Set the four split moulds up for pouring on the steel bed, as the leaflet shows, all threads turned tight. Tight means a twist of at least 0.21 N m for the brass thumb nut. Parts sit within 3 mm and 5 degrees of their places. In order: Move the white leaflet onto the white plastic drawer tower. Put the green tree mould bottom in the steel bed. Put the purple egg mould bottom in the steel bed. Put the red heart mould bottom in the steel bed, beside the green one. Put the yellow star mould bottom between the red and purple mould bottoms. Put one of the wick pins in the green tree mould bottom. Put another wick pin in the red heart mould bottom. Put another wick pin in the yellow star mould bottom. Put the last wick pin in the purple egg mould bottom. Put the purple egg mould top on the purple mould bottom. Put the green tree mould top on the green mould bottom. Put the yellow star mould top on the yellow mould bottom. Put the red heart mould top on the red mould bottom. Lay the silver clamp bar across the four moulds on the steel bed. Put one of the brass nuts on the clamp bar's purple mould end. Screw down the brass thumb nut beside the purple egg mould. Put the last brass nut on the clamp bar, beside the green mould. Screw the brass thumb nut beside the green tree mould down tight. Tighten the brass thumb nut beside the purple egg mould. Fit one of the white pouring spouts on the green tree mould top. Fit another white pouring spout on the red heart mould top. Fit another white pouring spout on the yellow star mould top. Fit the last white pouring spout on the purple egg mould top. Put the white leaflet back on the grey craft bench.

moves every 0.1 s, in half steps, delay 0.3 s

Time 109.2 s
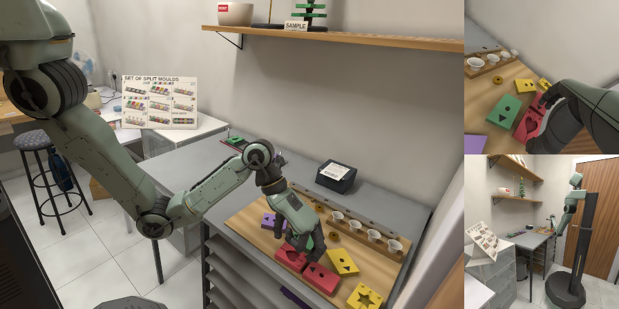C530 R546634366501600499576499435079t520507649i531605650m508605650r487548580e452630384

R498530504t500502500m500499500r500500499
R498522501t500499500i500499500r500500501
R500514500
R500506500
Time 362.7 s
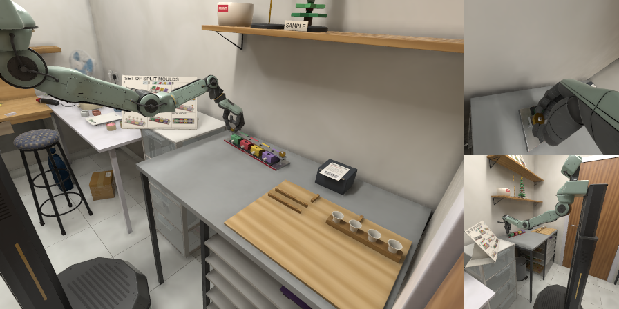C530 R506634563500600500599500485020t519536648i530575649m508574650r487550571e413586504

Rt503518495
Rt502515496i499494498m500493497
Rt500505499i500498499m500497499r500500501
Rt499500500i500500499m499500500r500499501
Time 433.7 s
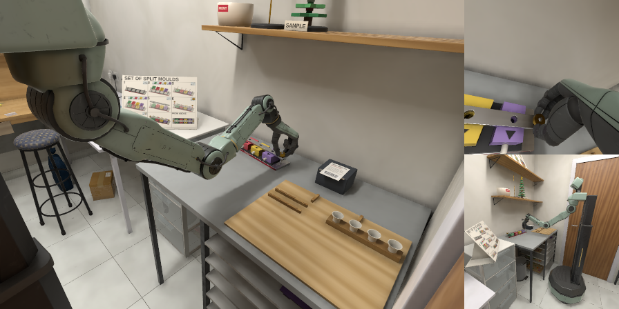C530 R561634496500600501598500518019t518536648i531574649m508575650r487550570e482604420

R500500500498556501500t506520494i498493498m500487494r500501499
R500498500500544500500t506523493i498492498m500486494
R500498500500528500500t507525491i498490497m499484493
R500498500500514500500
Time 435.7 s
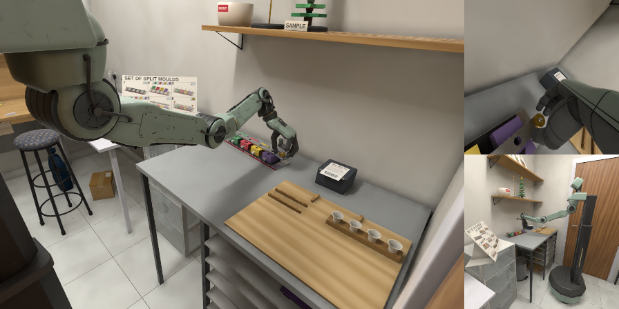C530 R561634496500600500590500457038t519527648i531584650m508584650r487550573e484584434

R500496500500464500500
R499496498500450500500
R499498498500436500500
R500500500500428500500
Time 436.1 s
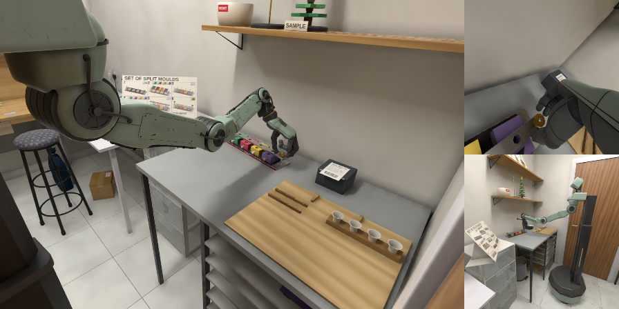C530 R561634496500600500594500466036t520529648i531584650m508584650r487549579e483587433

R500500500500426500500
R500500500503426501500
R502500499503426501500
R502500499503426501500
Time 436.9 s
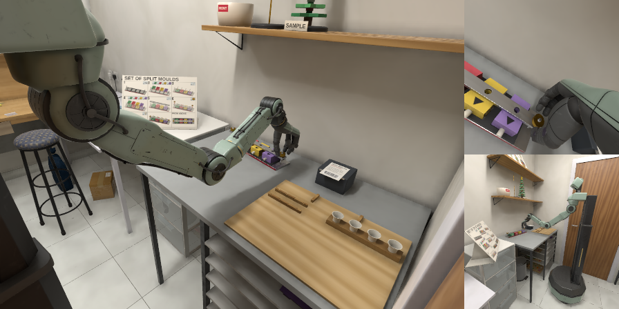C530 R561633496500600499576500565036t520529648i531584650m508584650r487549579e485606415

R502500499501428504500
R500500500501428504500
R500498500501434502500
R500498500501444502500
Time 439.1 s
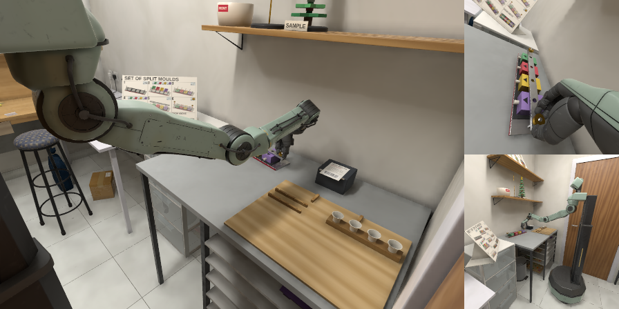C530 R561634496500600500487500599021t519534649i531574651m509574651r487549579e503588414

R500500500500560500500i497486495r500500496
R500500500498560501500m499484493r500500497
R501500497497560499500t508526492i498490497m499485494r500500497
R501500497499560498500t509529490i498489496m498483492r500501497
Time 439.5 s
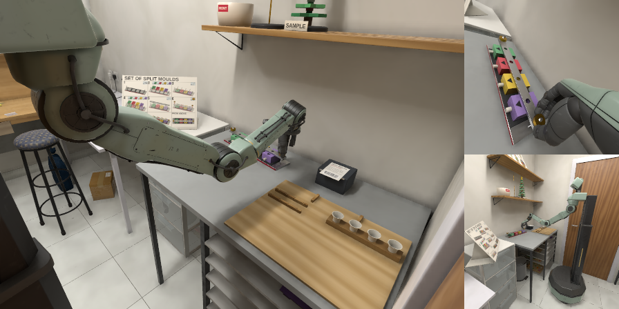C530 R561634496500600500530500595019t516535648i531571650m509575650r487549576e494601412

R501500497500560500500r500501497
R501500497498560501500r500501497
R502500499497560499500t512527491r500501497
R503498497497558499500
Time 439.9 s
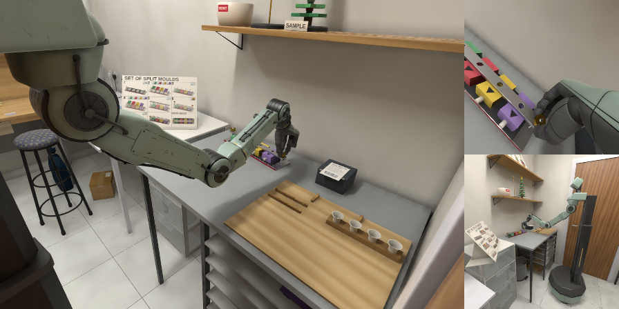C530 R561634496500600500569500573018t515536648i531570650m509576651r487549572e487606413

R503498497497544499500t508525491i497490496m500485494r500501498
R503500497497530499500
R501500497500488500500t513525492i497492497m499482493
hold
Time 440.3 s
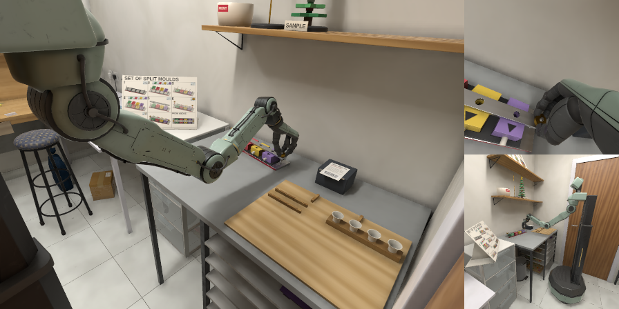C530 R560634496500600501593500537012t512540647i532567649m508575650r487551569e482606418

hold
hold
hold
R500500500500500500500t514525492
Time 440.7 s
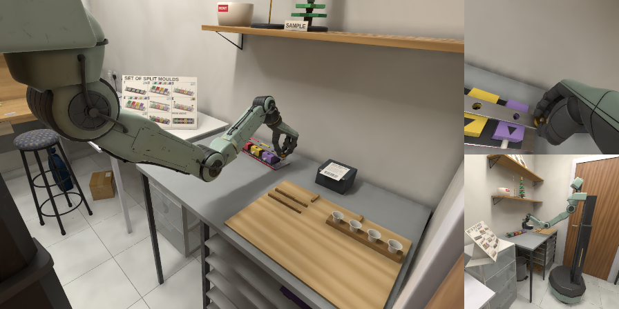C530 R560634497500600501593500536012t511540647i531567649m508575651r487551567e482605419

hold
hold
hold
R500500500500500500500t516526491i497490496m500480491
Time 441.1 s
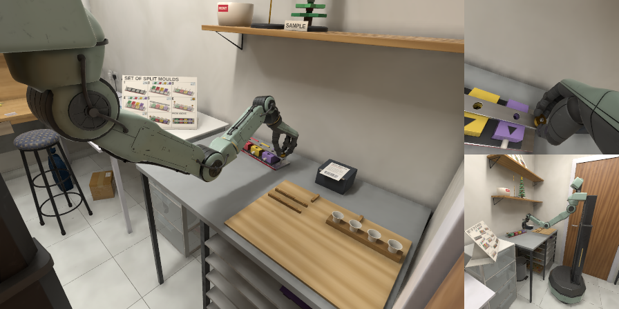C530 R560634497500600500593500536013t510539647i531567649m507576651r487551567e482605419

hold
hold
hold
Rt512520495i497492497m499485494
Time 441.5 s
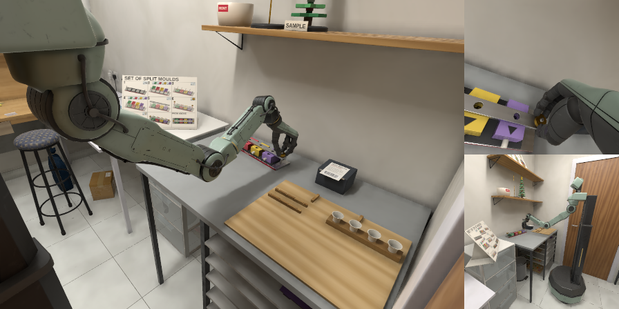C530 R560634497500600500593500537015t510538647i532568649m508577652r487551567e482605419

Rt503506499i499498499m500496498
Rt500499500i500501500m501500500
Rm501500500
Rt501499500i500501500m500500499
Ri500502500m500500499
Rt502497500i500504500m500503500
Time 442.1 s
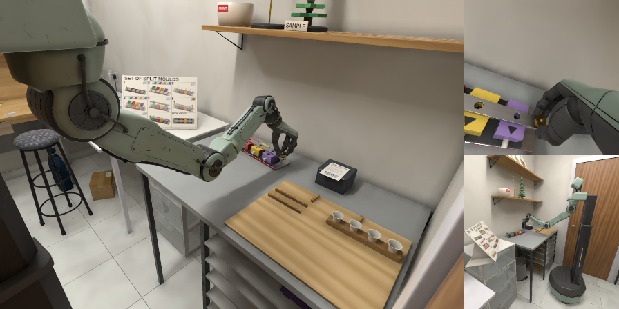C530 R560634497500600500593500537019t509536647i532569649m508579652r487551567e482605419

Rt505493500i501511500m500505499r500499504
Rt508491501i500515500m500506499r500499506
Rt507495501i498512500m500503498r500499506
Rt505499501i498505501m500500499r500499507
Ri498499500r500499506
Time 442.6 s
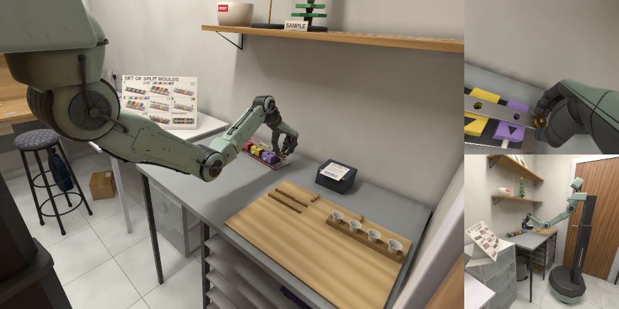C530 R560634497500600500593500536026t511532647i533574649m508582652r487551568e482605419

Rm500499500r500499505
Rt501501500i500499500
hold
hold
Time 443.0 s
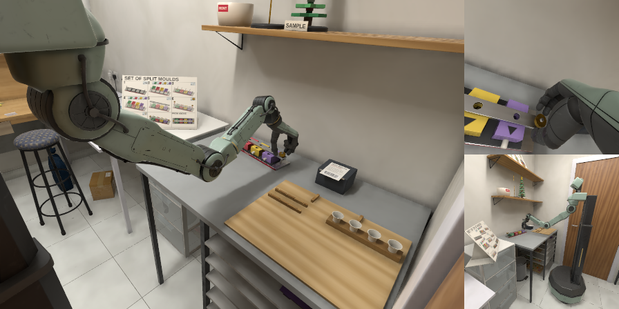C530 R560634497500600500593500536038t518528649i531585650m508585650r487549577e482605419

hold
Rt500495501i499507502m499494497
Rt500482502i496521503m498479482
Rt501472502i495532501m499472463
Rt501470499i494530497m500477453
Rt500476496i493520495m502483459
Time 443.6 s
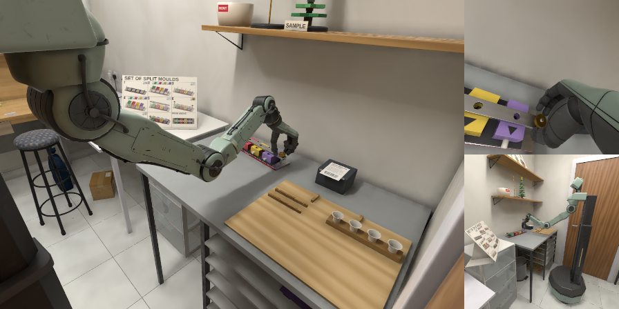C530 R560634497500600500593500536037t519528649i531586651m508583649r487549580e482605419

Ri494509497m501496481
Rm501498492
Rm500500494
R501500497t500506501i499499500
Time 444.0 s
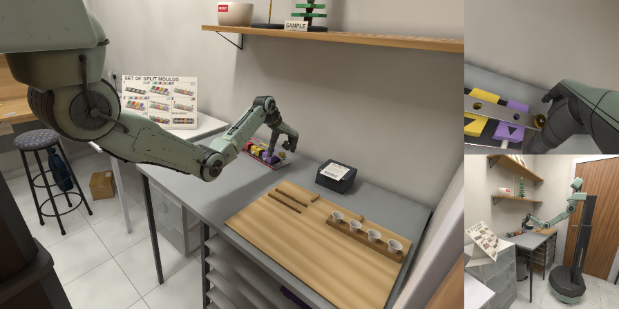C530 R560634497500600500593500536073t520494649i524619651m507554600r487549580e482605419

R506500481501498502500t500510501i499496501
R511500462501496502500t500512501i499493501
R520498439500494500500t500511500i500491501
R526494422501490497500t500511500i500490500
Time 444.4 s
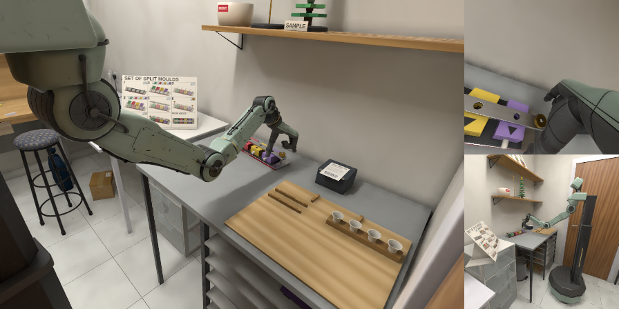C530 R560634497500600500593500536080t519489648i520625648m508553590r487549580e482605419

R530494408502488499500t500511500i500490500
R532492396500486500500t500511500i500490500
R534492391500486500500t500511500i500489500
R534492391500486500500t500511500i500489500
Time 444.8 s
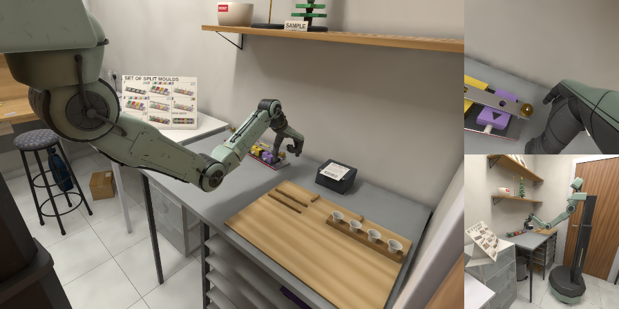C530 R564633484501600501591499541060t519504648i519614650m508553589r487549580e483611411

R536492391500486500500t500510500i500489500
R534494391500486500500t500508500i500489500
R534492391499486498500t500501500i500494500
R534492391500486500500t500501500i500495500
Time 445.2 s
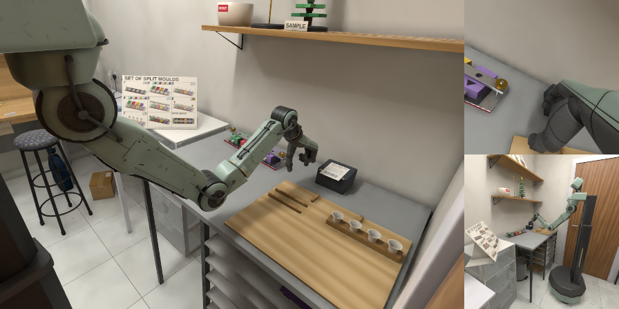C530 R572632461502600502586498550039t519518649i519600650m508553589r487549580e486617397

R536492391500488500500t500499500i500499500
R534492391500488500500t501508499i501491499m500500498r500500498
R532494392500486500500t500501500i500498500m500500501r500499500
R534494396500486500500t500504500i500495500m500500501
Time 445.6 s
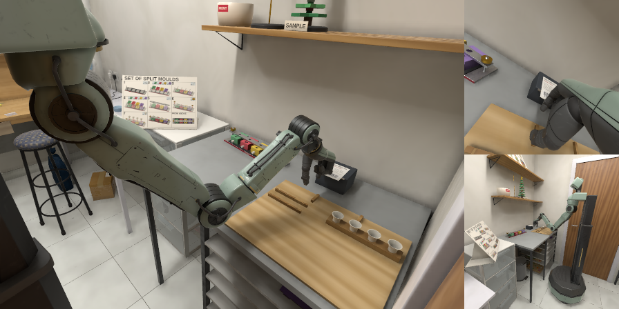C530 R579630437502600503580497560029t519523649i519590650m508553589r487549580e490620384

R530498408500488500500t500512498i501488498m500500498r500500498
R523502425500492500500t500499500i499500500m500500501r500501501
R517506447499494498500i499504501m500500501
R511508466499496498500r500500502
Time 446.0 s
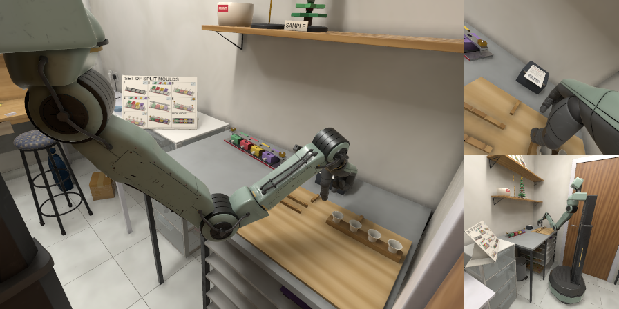C530 R587628413503600503574496568023t520527648i520586650m508552589r487548579e496619372

R505512483500498500500
R502510495
R500506500
hold
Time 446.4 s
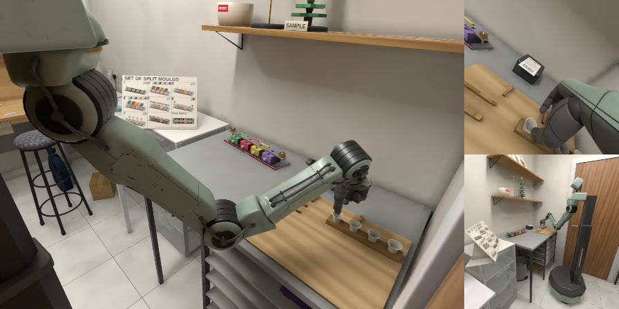C530 R591630401503600504570495571023t519527648i519586650m508552589r487549580e498618365

hold
hold
hold
R500500504 B500500499
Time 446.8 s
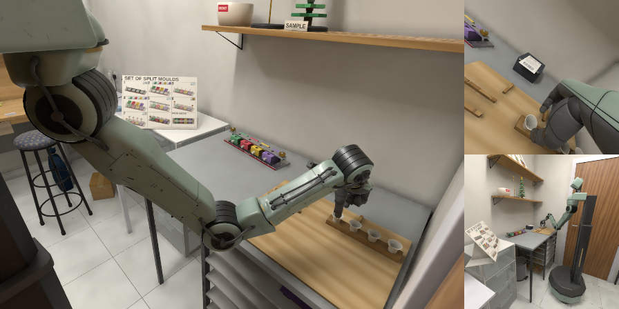C530 R591631400503600504570495572024t519526648i519586650m508552589r487548580e498618365

R498500507 B500500496
R495500510500498500500 B500500492
R494500513 B500500488
R494500517500496500500 B500500485
R492500524500496500500 B500500482
R490500532500494500500 B500500481
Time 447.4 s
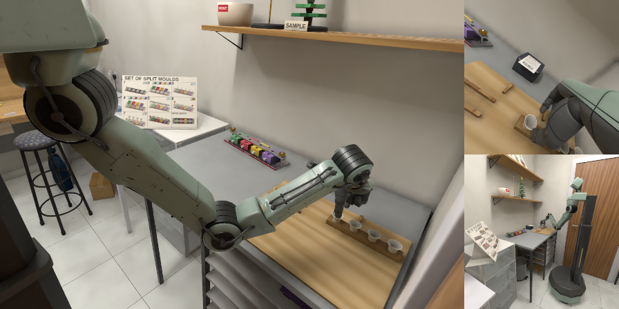C530 R591631400503600504570495571024t519526648i519586650m508552589r487548580e498618365

R486500539500494500500 B500500480
R486500541500492500500 B500500479
R484500542500492500500 B500500480
R486500545500492500500 B500500482
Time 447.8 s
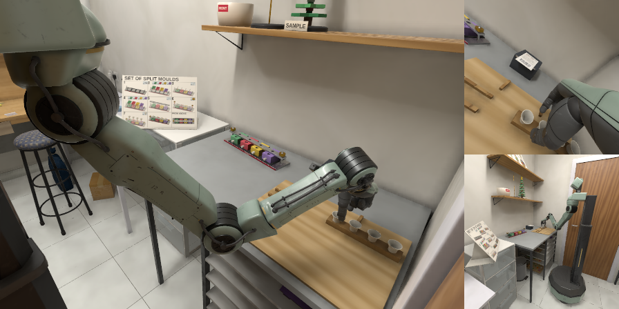C530 R592631396503600504571495570024t519526648i519586650m508552589r487548580e498619363

R486500543500494500500 B500500484
R487500540500494500500 B500500487
R488500533500494500500 B500500491
R489500529503494501500 B500500495
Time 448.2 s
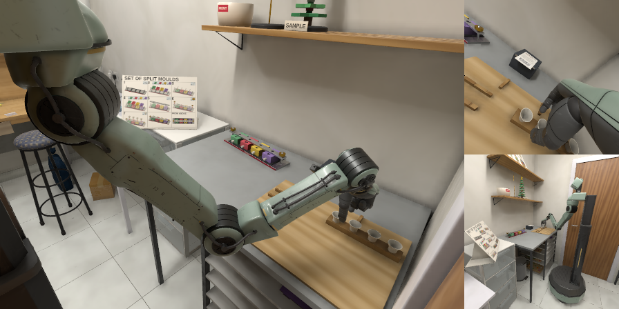C530 R593631395503600503572495570024t519526648i519586650m508552589r487548580e499619362

R490500524
R495498519500498500500
R496498514
R498500508500498500500
